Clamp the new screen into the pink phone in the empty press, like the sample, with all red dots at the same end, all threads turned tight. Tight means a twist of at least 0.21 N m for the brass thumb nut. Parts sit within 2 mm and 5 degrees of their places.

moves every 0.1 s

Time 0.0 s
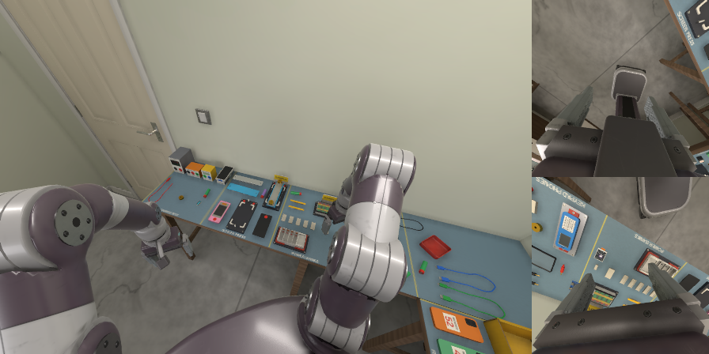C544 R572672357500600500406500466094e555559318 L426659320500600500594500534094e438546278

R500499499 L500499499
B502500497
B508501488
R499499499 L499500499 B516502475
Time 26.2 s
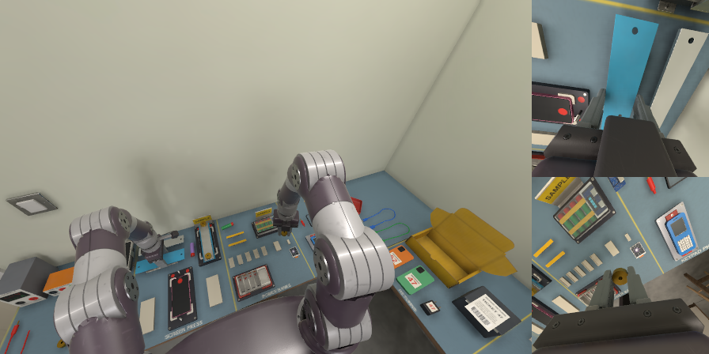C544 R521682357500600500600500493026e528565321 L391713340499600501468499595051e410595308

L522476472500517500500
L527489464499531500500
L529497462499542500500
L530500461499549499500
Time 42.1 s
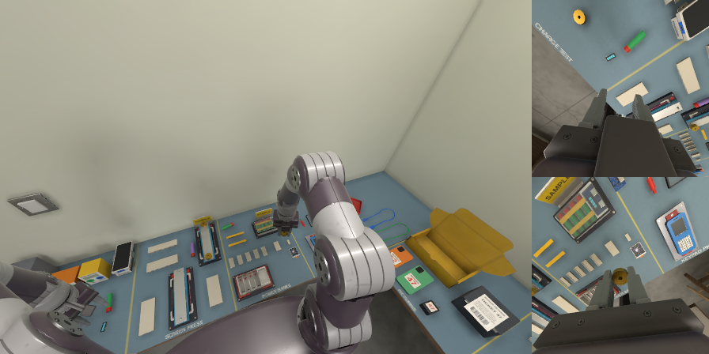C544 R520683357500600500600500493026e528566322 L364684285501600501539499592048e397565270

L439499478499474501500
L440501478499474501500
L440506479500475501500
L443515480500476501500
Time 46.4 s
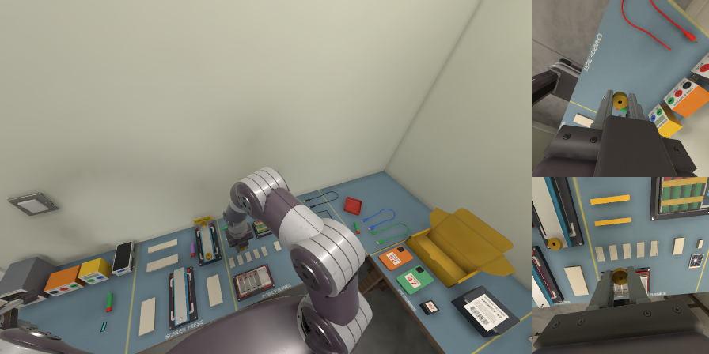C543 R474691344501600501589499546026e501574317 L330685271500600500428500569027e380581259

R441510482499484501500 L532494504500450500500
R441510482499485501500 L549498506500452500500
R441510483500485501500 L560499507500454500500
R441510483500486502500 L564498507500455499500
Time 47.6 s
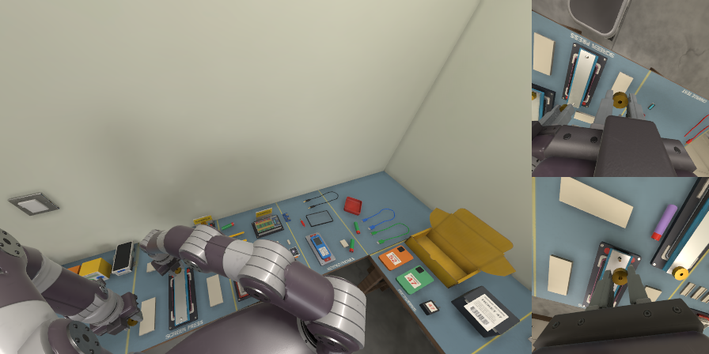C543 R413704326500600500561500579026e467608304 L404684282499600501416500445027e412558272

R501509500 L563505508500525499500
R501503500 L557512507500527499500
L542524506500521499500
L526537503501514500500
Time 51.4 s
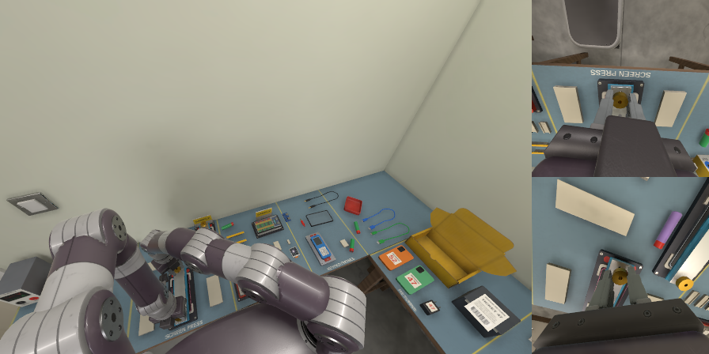C544 R410707328500600500561500579026e465614305 L426709288500600500402500478027e422581295

R500509500 L501508499
R502508499 L501506499
R502504499
R501502499
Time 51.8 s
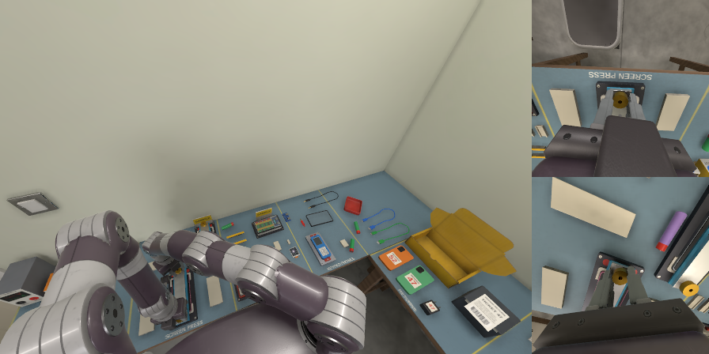C543 R410710328500600500561500579026e465618305 L426712288500600500402500478027e422585297

R501501499
hold
hold
R501501499500524500500 L501499501501525500500
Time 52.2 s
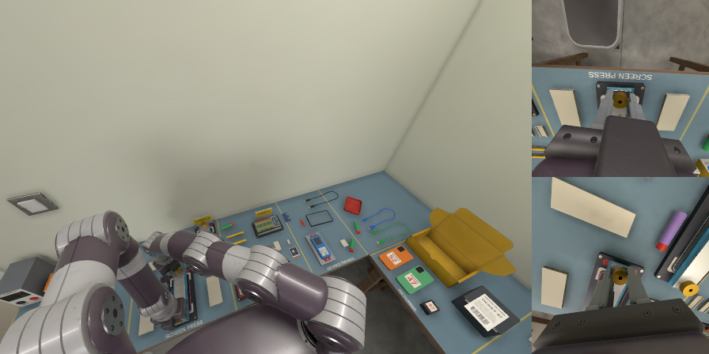C543 R410710328500600500564500577026e465618305 L426712288500600500402500482027e421585297

R501501499500549500500 L501499501501549500500
R501501499500560500500 L501499501501559500500
R501501499500561500500 L501499501501560500500
R501501499501561500500 L501499501501561500500
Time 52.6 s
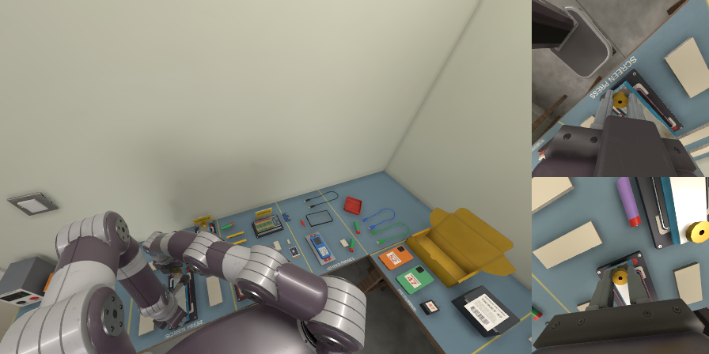C543 R410710329500600500600500502026e465618305 L425712288500600500422500562027e422585297

R501501499501560500500 L501499501501561500500
R501501499500560500500 L501499501501561500500
R501501499500561501500 L501499500501561500500
R501501499500561501500 L501499500501561500500
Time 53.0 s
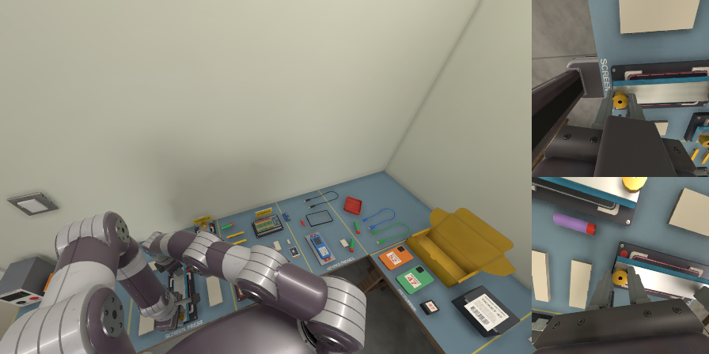C543 R410710329500600500573500431026e465618305 L425712288500600500489500599027e422585296

R501501499500561500500 L501499500500560500500
R501500499500561500500 L501499501500559500500
R501500499500561500500 L501499501501560500500
R501500499500560500500 L501499501501560500500
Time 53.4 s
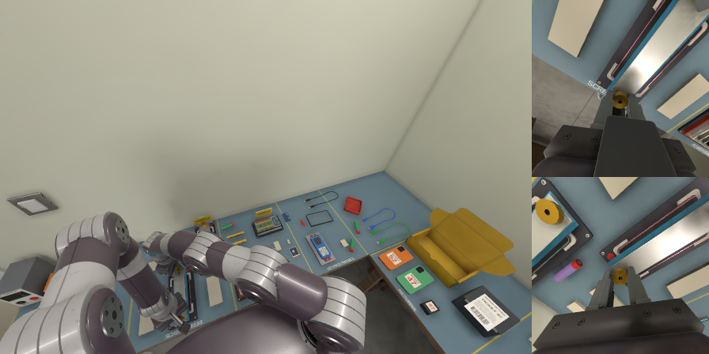C543 R410710328500600500493500400026e465618305 L426712288500600500570500572027e422585296

R501500499501560500500 L501499501500560500500
R501500499501561500500 L501499500500560500500
R501500499501561500500 L501499500501560500500
R501500499501560501500 L501499501501560500500
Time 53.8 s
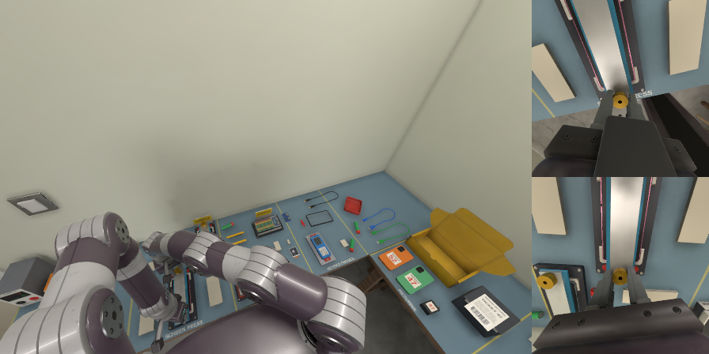C543 R410710328500600500412500452026e465618305 L426712288500600501598500480027e422585296

R501500499501560501500 L501499501500560500500
R501500499500560500500 L501499501500560500500
R501500499500560500500 L501499501501560500500
R501500499500560501500 L501499501501560500500
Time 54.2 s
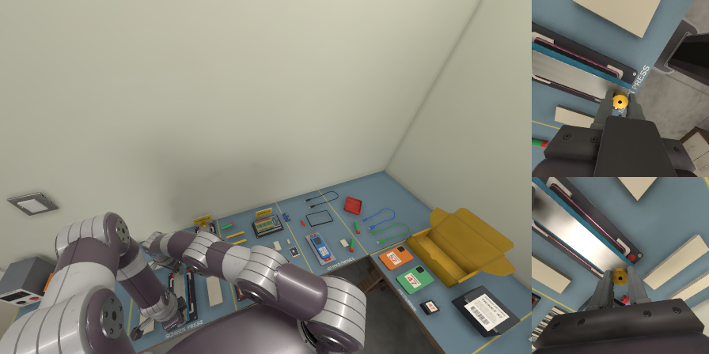C543 R410710328500600500407500538026e465618305 L426712288500600500547501412027e422585296

R501500499500560501500 L501499501500560500500
R501500499500560500500 L501499501500560500500
R501500499501560500500 L501499501501560500500
R501500499501560500500 L501499501501560500500
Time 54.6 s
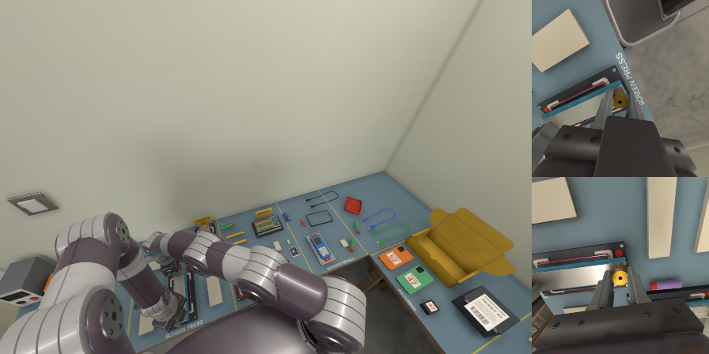C543 R410710328500600500460500592026e465618305 L426712288500600500472500404027e422585296

R501500499501556500500 L501499500500556500500
R501500499500536501500 L501499501500536500500
hold
R501500499500502500500
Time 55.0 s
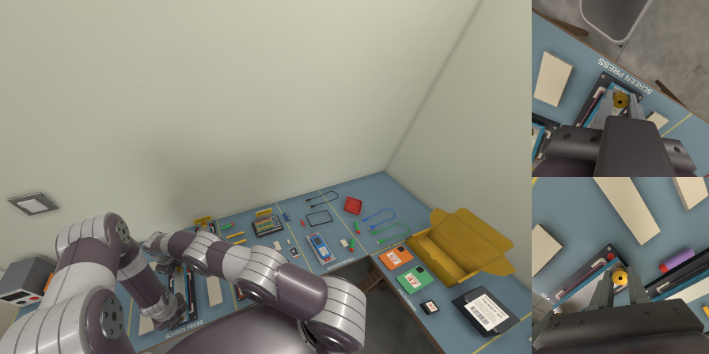C543 R410710328500600500513500599026e465618305 L426712288500600500426500432027e422585296

L501499501501500500500
hold
hold
R501499500 L501499500500500500500
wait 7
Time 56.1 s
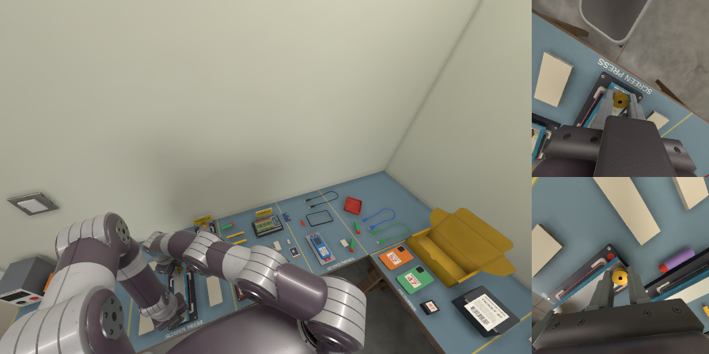C543 R410710328500600500513500599026e465618306 L426712288500600500426500433027e422585296

R501499500500496500510 L501499500500496500510
R501499499500476500508 L501499500500475500508
R502500499500453500500e499496499 L501499500500453500500
R502500499500442500500 L501499499500442500500
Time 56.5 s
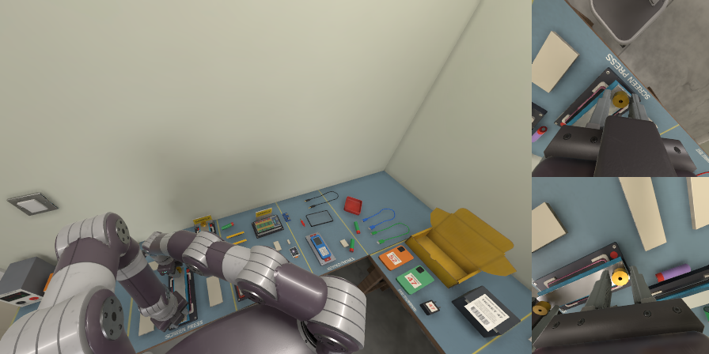C544 R410710328500600500478500598034e465618305 L426712288500600500454500411035e422585295

R501499499500440500500 L502499499500440500500
R501498499500440500500 L502499499500440500500
R501498499499440500500 L501499499500440500500
R502498500499440500500 L501499499500440500500
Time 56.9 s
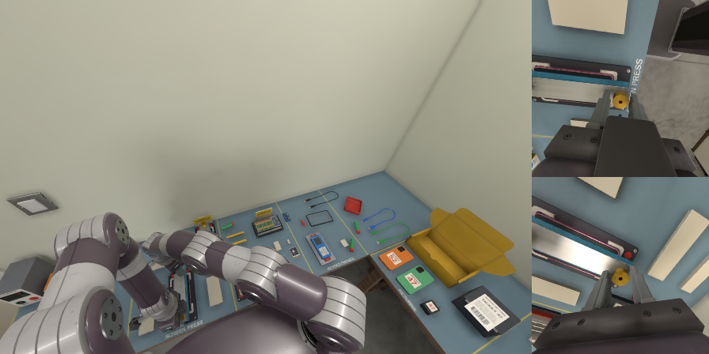C543 R410710328500600500411500545034e465617305 L426712288500600501539501408035e422584296

R502499500500440500500 L501499500500440500500
R501499499500440500500 L501499500500440500500
R501499499499440500500 L501499499500440500500
R501498499499440500500 L501499499500440500500
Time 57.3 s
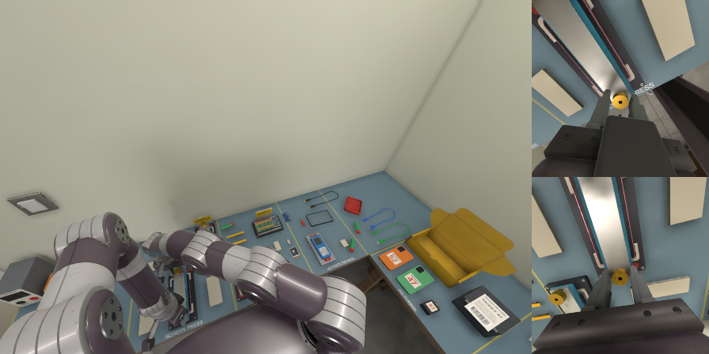C543 R410710328500600500409500459034e465617305 L426712288500600501596500472035e422584296

R502498500500440500500 L501499500500440500500
R502499499500440500500 L502499500500440500500
R502499499500441500500 L502499499500440500500
R501499499500440500500 L501499499500440500500
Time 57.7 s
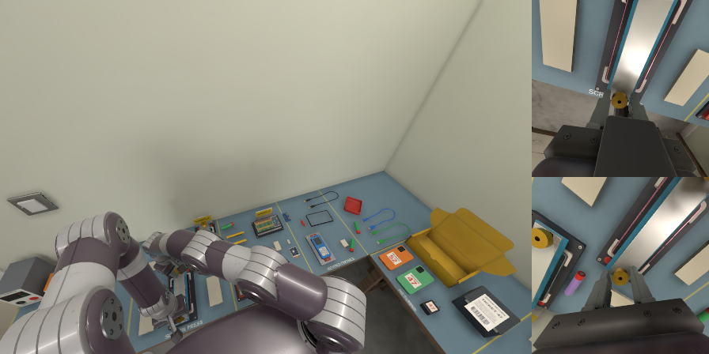C543 R410710328500600500474500404034e465617305 L426711288500600501582500557035e423584296

R501499500500440500500 L501499499500440500500
R501499499500440500500 L501499500500440500500
R501498499500440500500 L501499500500440500500
R502498499500440500500 L501499500500440500500
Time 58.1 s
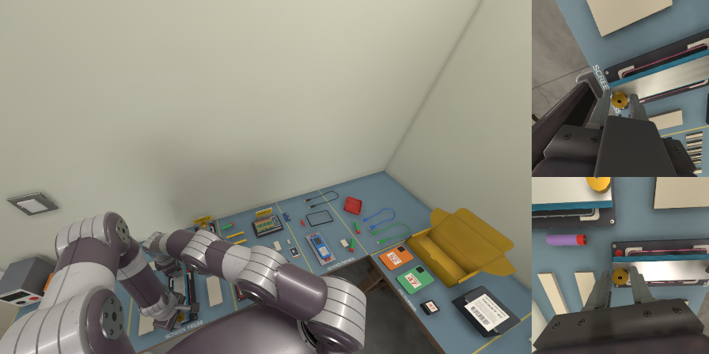C543 R410710328500600500558500419034e465616305 L426711288500600500508500600035e423584296

R502499500500440500500 L501499499500440500500
R501499500500440500500 L501499499500440500500
R501499500500440500500 L501499499500440500500
R501499499500440500500 L501499500500440500500
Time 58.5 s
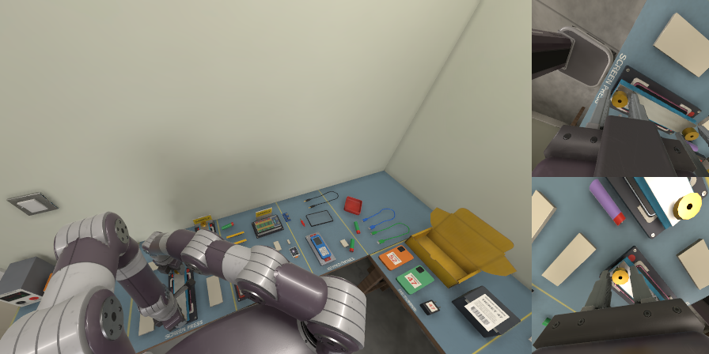C543 R410710328500600500598500483034e465617305 L426711288500600500436500577035e422584296

R501499499500440500500 L501499500500440500500
R501498499500440500500 L501499500500440501500
R502498500500444500500 L501499499500444501500
R502499500500465500500 L502499499500465500500
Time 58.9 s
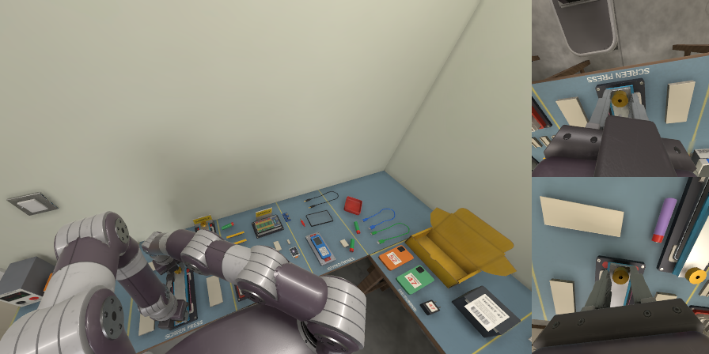C543 R410710328500600500569500572034e465616305 L426711288500600500401500490035e422584296

R501499499500491500486 L501499499500491500486
R501499499500523500500 L501499500500523500500
R501499499500547500500 L501499500501547500500
R501499499500558500500 L501499500501558500500
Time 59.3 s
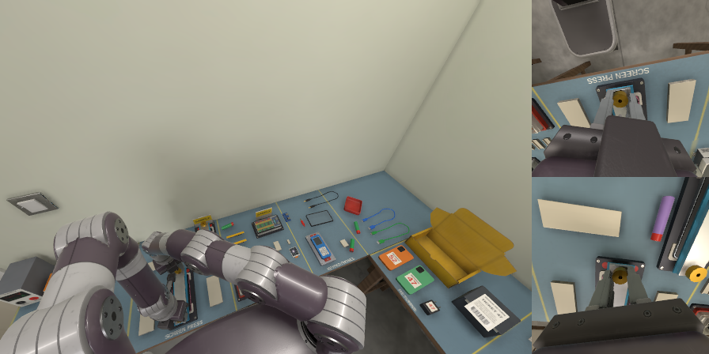C543 R410710328500600500578500563026e465617305 L426711288500600500400500502027e422584296

R501499499501560500500 L501499500500560500500
R501499499501561500500 L501499500500561500500
R501499499500560500500 L501499500501561500500
R501499499500560500500 L501499500501560500500
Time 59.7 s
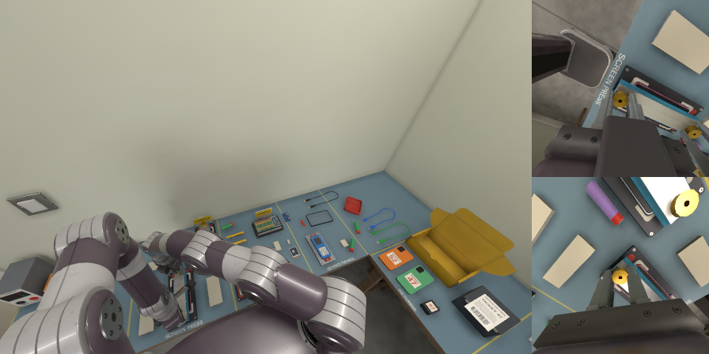C543 R410710328500600500598500479026e465617305 L426711288500600500439500579027e422584295

R502499499501560500500 L501499500501560500500
R502499499501560500500 L501499500501560500500
R502499499500560501500 L501499500501560500500e499500502
R502499499500560501500 L500499501501560500500
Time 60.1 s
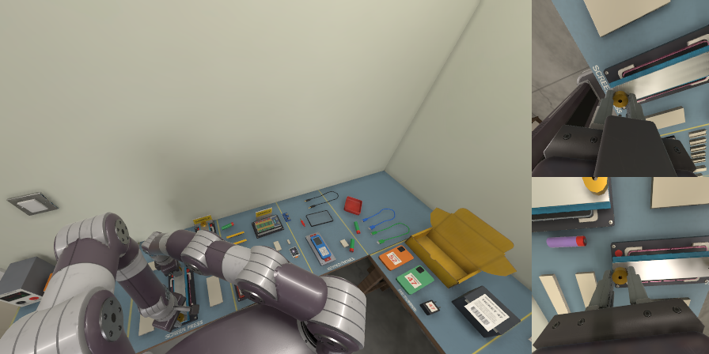C544 R410710328500600500536500407026e465617305 L426712288500600500533500594027e423585295

R502499499500560500500 L501499501500560500500
R502499499500560500500 L501499501501560500500
R502499499500560500500 L501499501501560500500
R502499499500560500500 L501499501501560500500
